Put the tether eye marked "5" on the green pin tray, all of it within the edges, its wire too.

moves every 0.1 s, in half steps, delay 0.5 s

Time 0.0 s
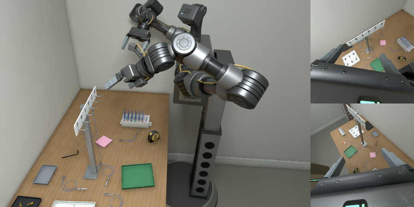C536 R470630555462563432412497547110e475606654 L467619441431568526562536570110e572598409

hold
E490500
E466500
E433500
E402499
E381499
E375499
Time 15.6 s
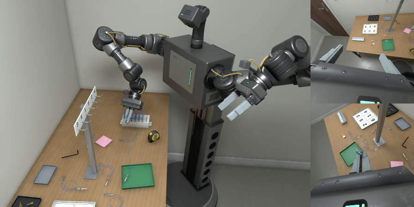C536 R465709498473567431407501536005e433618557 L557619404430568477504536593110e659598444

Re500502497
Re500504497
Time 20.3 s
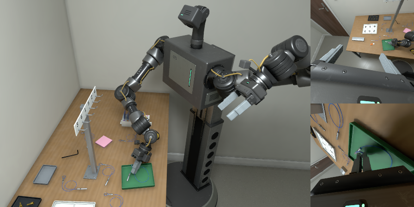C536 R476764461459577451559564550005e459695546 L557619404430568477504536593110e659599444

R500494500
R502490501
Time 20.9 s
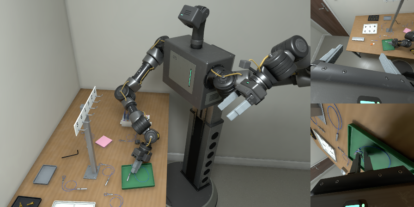C536 R476764461459577451559564549018e459695546 L557619404430568477504536593110e659598444

R523420522500498500500
R520416520
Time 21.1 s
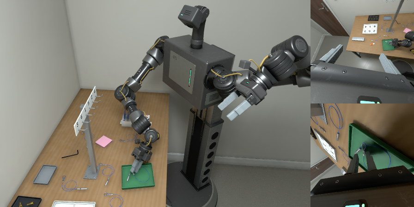C536 R477762462459577451559563550022e459696547 L557619404430568477504536593110e659598444

R511432518499502502500e620584526
R507452516e588554520
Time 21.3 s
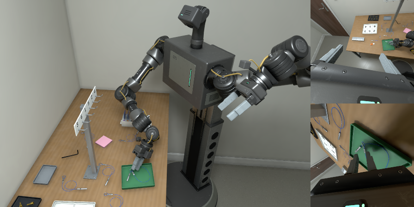C536 R479757464459577451559563550022e460699550 L557619404430568477504536593110e659599444

R502474510500502503500e542522510
R500490503e511504502
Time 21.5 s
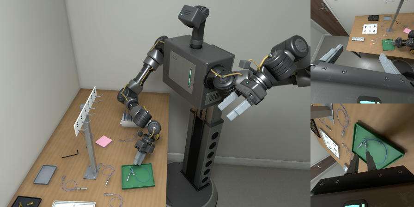C536 R481748467460577450559563550022e467708554 L557619404430568477504536593110e659599444

Re498498499
hold
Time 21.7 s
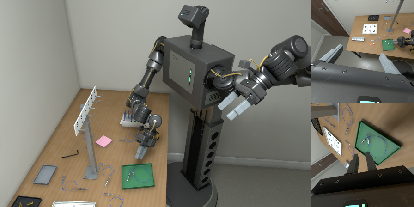C536 R483742468461577450559563550022e474713555 L557619404430568477504536593110e659599444

hold
hold
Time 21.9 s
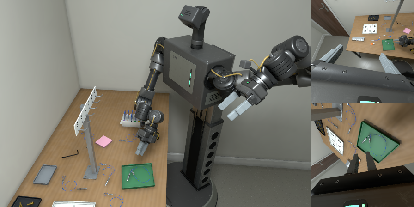C536 R483737470460577450559563550022e486720558 L557619404430567477504536593110e659599444

hold
R499500502
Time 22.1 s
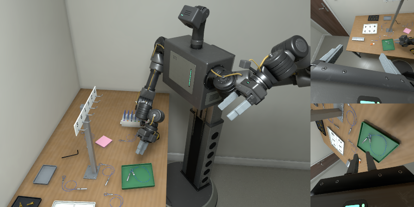C536 R483737470459577450559564550022e486720558 L557619404430568477504536593110e659599444

hold
hold
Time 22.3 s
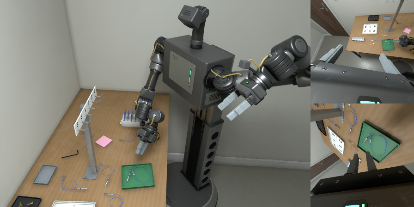C536 R483737470459577450559564550022e486720558 L557619404430568477504536593110e659599444

hold
hold
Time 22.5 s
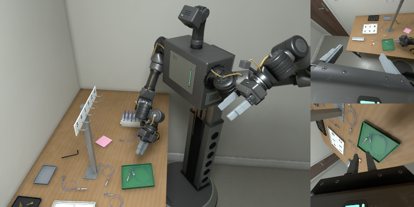C536 R483737470459576450559564550022e486720558 L557619404430568477504536593110e659599444

hold
hold
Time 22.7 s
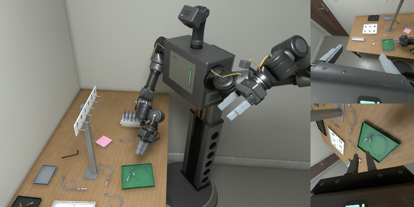C536 R483737470459576450559564550022e486720558 L557619404430568477504536593110e659599444

hold
hold
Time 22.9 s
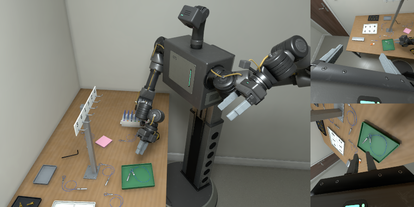C536 R483737470459576450559564550022e486720558 L557619404430568477504536593110e659599444

hold
hold
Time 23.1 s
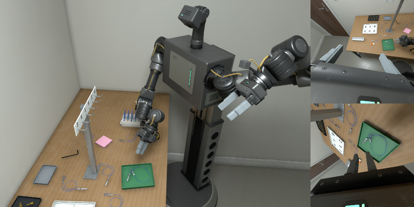C536 R483737470459576450559564550022e486720558 L557619404430568477504536593110e659599444

hold
hold
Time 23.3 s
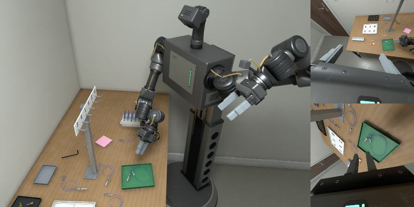C536 R483737470459576450559564550022e486720558 L557619404430568477504536593110e659599444

done
